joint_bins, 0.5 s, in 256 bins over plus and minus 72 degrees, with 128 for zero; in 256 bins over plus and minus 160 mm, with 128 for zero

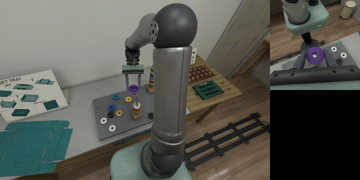R joints 15 24 12 106 6 92 13, 378 3 332, -66 21 -72, 29 96 0, 50. Torso joints 583. Base. Head -19 52. Camera 3 125 818, 58 -20 -79, -33 -94 0

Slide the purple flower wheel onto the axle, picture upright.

130 125 127 132 125 128 124 93 128 128 128 128 128 128
